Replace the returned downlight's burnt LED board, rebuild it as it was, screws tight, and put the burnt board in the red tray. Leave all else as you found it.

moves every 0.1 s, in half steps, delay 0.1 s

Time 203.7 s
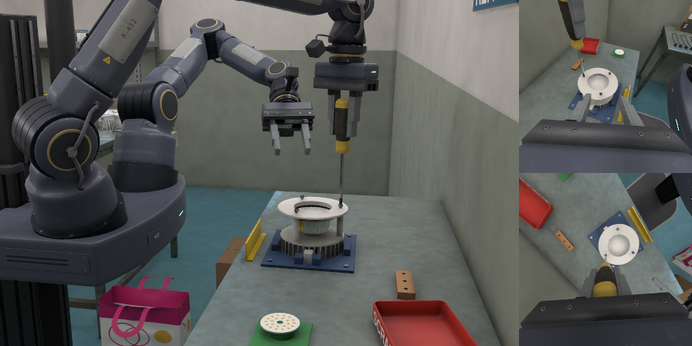C513 R536539503498600496419500559029e463465485 L515553532507557418400500491052e463496637

R499504497500376500500
R499504497500372500500
R499504497500374500500
R499504497500374500500
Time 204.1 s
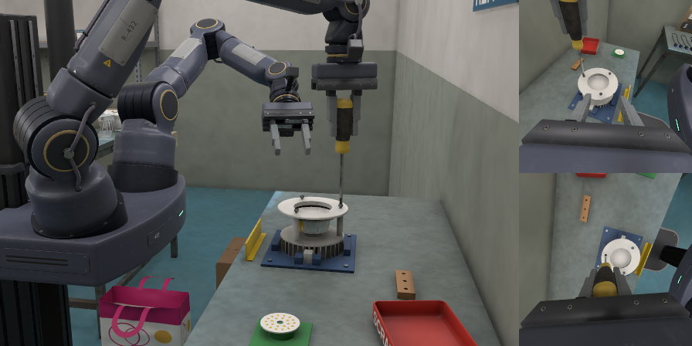C513 R536539502502600496403501475029e463464479 L515553532507557418400500491052e463497637

R498504499498374499500
R498504499498374499500
R498504499498376499500
R498504499500374500500
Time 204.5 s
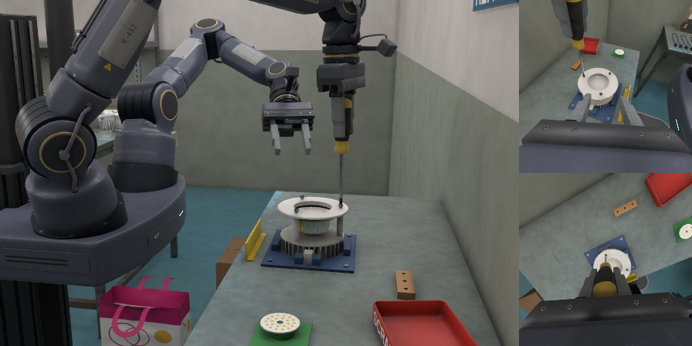C513 R536539503505600498458500409029e464464471 L515553532507557418400500491052e463497637

R498504499500376500500
R498504499500376500500
R496504498498374499500
R496504498498374499500
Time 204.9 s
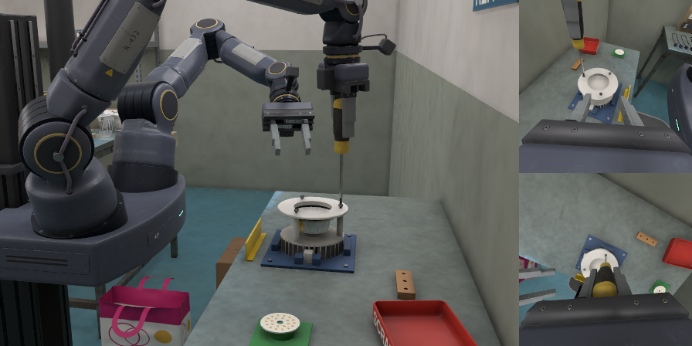C513 R537539503504600502543500410029e466466464 L515553532507557418400500491052e463497637

R496504498500382500500
R498504499500424500500
R498504499500468500500
hold
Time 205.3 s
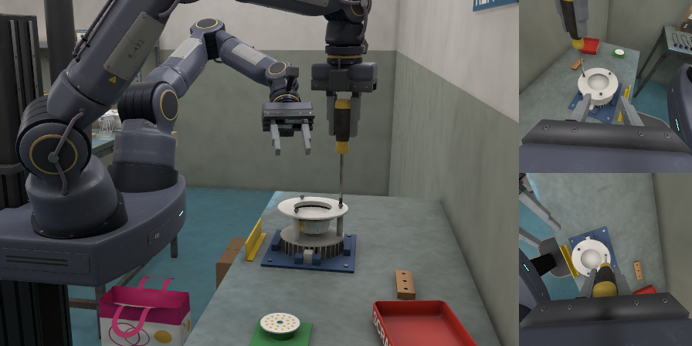C513 R536539503502600505593500464029e469469460 L515553532507557418400500491052e463497637

hold
R497492497 L498500499500500500496
R496478498
R494460499499492497500
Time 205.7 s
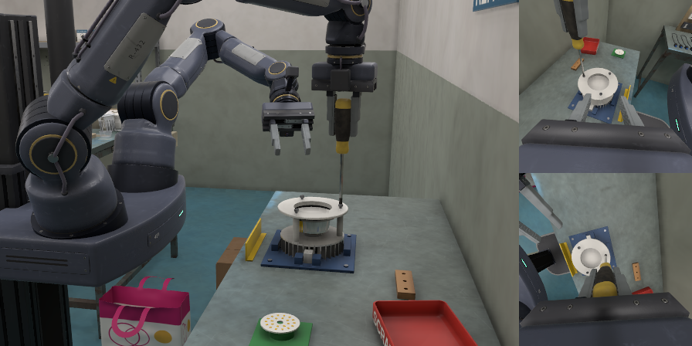C513 R536539503501600505594500466029e469469460 L515553532507557418400500491052e463497637

R488454501498484495500
R479464502497470488500
R471482500498454481500 L497498497
R461494493498434475500
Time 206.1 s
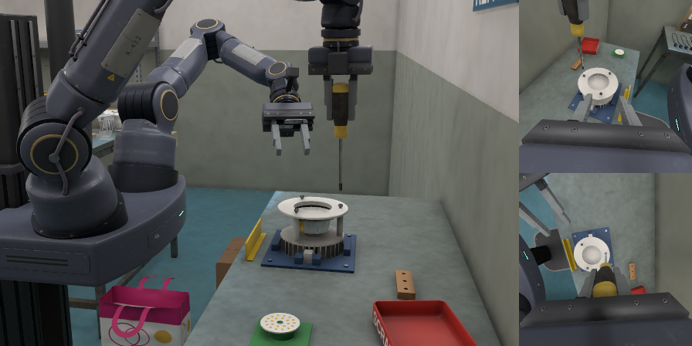C513 R534531503505600504597496477029e465466459 L515553532507557418400500491048e463497637

R454500485503420470500
R453504474506414468500
R459508465510414469500 L500498496
R470510460514416474500 L506492478500506500500
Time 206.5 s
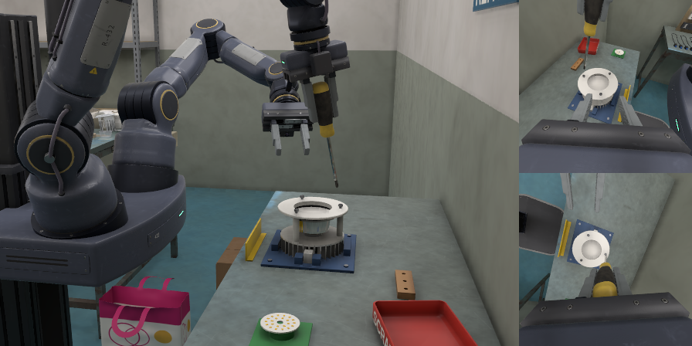C513 R526531501521597513593476529029e452460447 L515553532507557418400500491048e463497637

R482512454518416475500 L516486457500514500500
R495514449522416477500 L526478430500522500500
R504516449524420480500 L532472416501526498500
R511514457522432486500 L536468404501530498500
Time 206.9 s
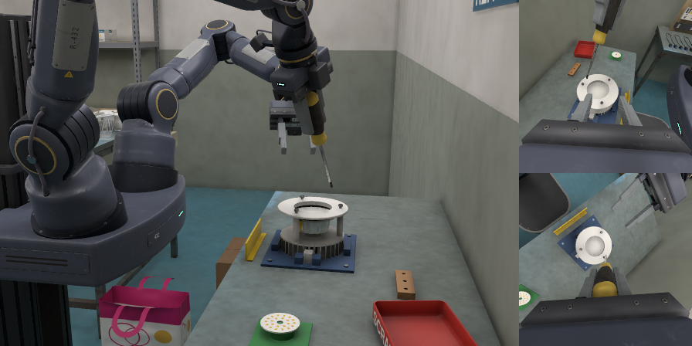C513 R522534492523589539555455570029e442462432 L518551524500557418400500500048e473498633

R512510468518448491500 L535468401500530500500
R506504483509470495500 L526470400500526500500
L516472404500522500500
L503478418501514498500
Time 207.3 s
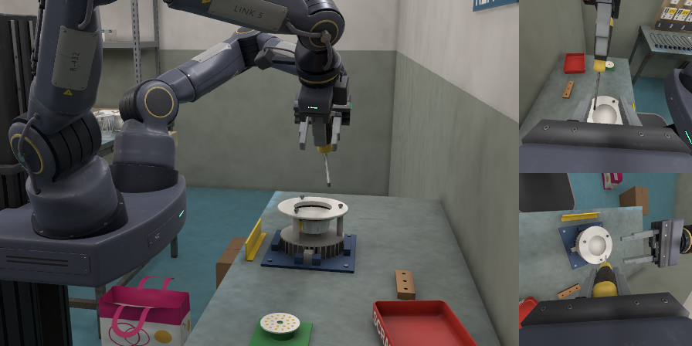C513 R525537485511582557523442578029e448471421 L526545504483557420402500521048e494501616

L494488436501506498500
L491498456
L492504470498500499460
R499498502 L493504486498500499460
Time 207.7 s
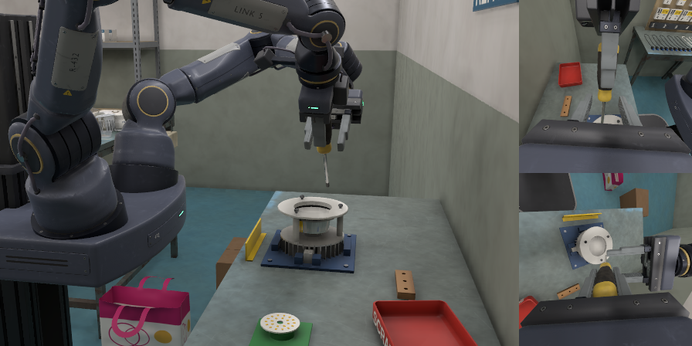C513 R524537485511582556523443579029e448471421 L526542489478558422404500527048e502501604

L495500496500500500460
hold
L497498501500500500460
L498498499500500500467
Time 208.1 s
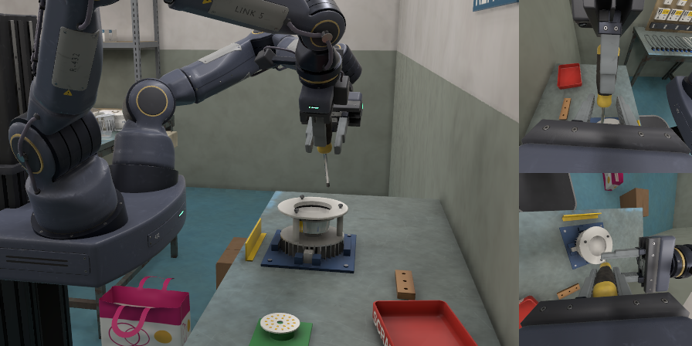C513 R525537485511582556523443579029e448471422 L525543487477558421404500527033e503501603

R501500498501500498500 L496498500
hold
R500498500
hold
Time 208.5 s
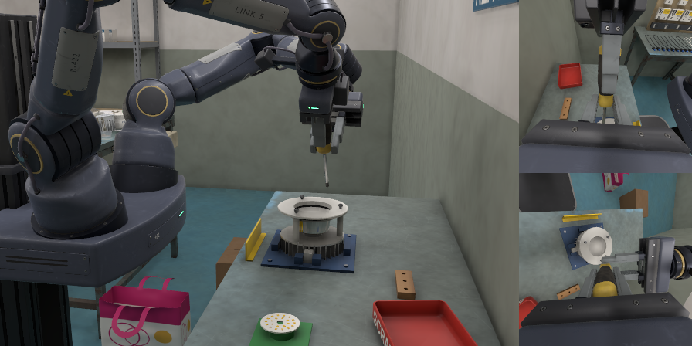C513 R524537485511582557523442579029e448471421 L526543487478558421404500527026e503501603

hold
hold
R500500500500500500527
hold
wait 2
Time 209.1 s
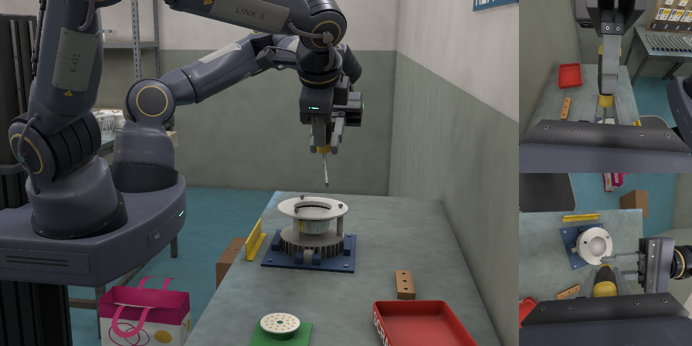C513 R525537485510582557523442579033e448471421 L526543487478558421404500527026e503501603

hold
hold
R496488494
R492466479
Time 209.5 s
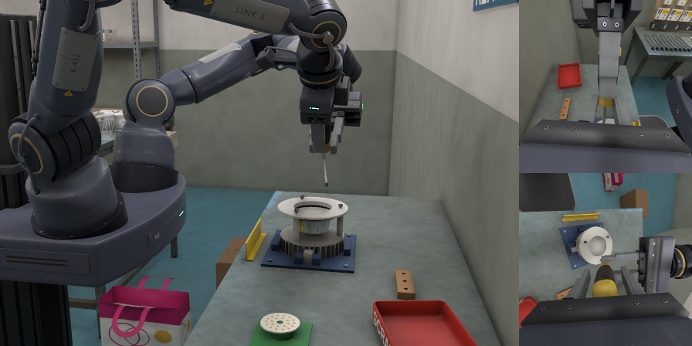C513 R525536485510582557523442579056e448471421 L525543487477558421404500528026e503501603

R491444463
R488432455498502499500
R489440462498508499466 L508502510504490500500
R492462479496518500500 L529510529515472496500
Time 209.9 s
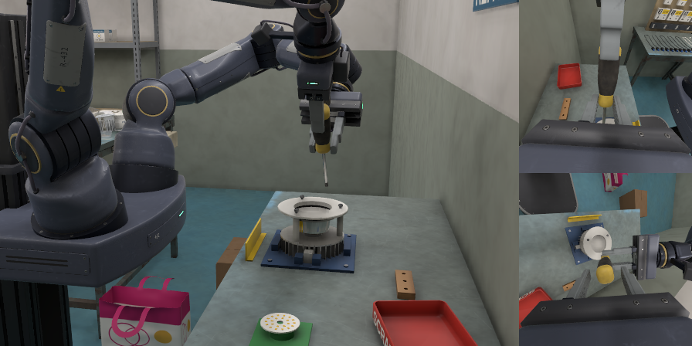C513 R523524477512582556524443578056e440467422 L526543488479558422403499525026e502500603

R497492503491534505500 L549520551528450496500
R498522528483556508500 L568526573540432499500
R499544546481572509500 L576528584547424504500
R500554553482578511500 L573524585544424509500
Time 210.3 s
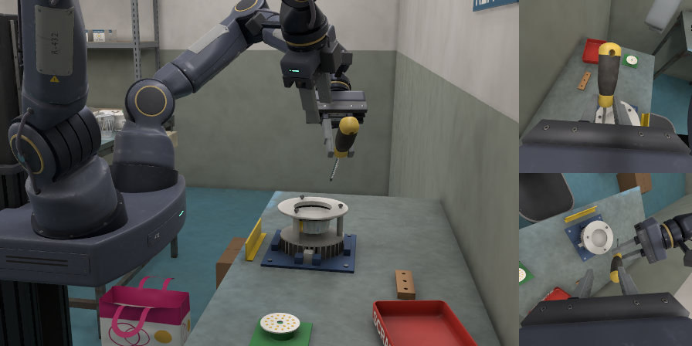C513 R523526479523587544548451572037e436463427 L537548499507574433401499489026e493485602

R499558555484580515500 L570522583542426513500
R497556554487578518500 L563522582537428519500e493468439
R493558558488582521500 L561526583537426524500e512490440
R491562562492586523500 L558540584533424529500
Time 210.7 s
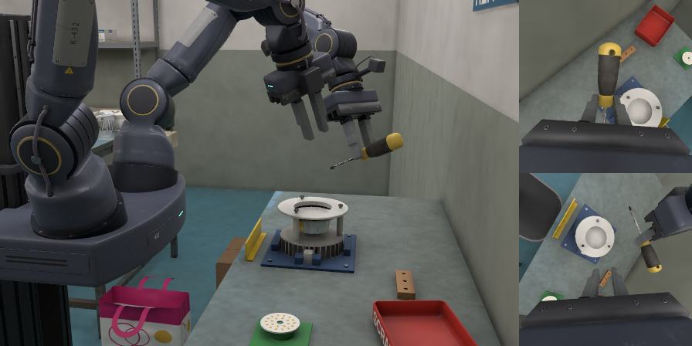C513 R523538491530594517586466538022e441459437 L551553516524591467421499439026e486471589

R489564566495592526500 L556556583531424534500
R487566571498596528500 L548580573523432535500
R487566576503596528500 L535600554515448529500
R488560569507588523500 L519612531508470517500
